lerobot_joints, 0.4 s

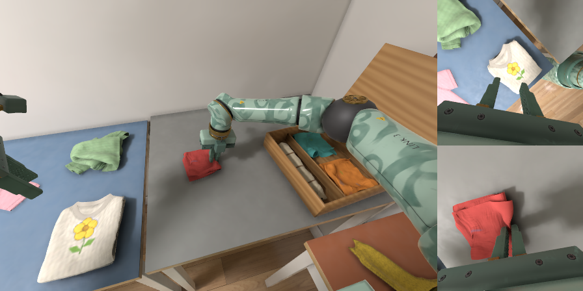R joints 91 24 -97 75 -114 83 28, 573 -104 17, 1 16 -99, -1 -99 -16, 8. L joints 113 66 -90 120 136 -112 31, 438 288 213, 7 -7 -100, -86 -50 -2, 39. Torso joints 267. Base. Head -14 46. Camera 174 -20 503, 68 -17 -72, -25 -97 0
{"right_j1.pos": 90.8, "right_j2.pos": 23.8, "right_j3.pos": -97.3, "right_j4.pos": 75.0, "right_j5.pos": -114.1, "right_j6.pos": 82.5, "right_j7.pos": 28.0, "right_grip.pos": 7, "left_j1.pos": 112.9, "left_j2.pos": 66.5, "left_j3.pos": -89.7, "left_j4.pos": 119.8, "left_j5.pos": 136.2, "left_j6.pos": -112.4, "left_j7.pos": 30.8, "left_grip.pos": 36, "t1.pos": 266.8, "forward.pos": 0.0, "left.pos": 0.0, "turn_left.pos": 0.0, "pan.pos": -14.4, "tilt.pos": 45.7}

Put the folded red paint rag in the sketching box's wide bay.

{"right_j1.pos": 92.8, "right_j2.pos": 23.7, "right_j3.pos": -97.3, "right_j4.pos": 75.9, "right_j5.pos": -113.7, "right_j6.pos": 84.7, "right_j7.pos": 28.1, "right_grip.pos": 5, "left_j1.pos": 113.0, "left_j2.pos": 66.6, "left_j3.pos": -89.7, "left_j4.pos": 119.9, "left_j5.pos": 136.3, "left_j6.pos": -112.4, "left_j7.pos": 30.8, "left_grip.pos": 36, "t1.pos": 266.8, "forward.pos": 0.0, "left.pos": 0.0, "turn_left.pos": 0.0, "pan.pos": -14.2, "tilt.pos": 45.8}
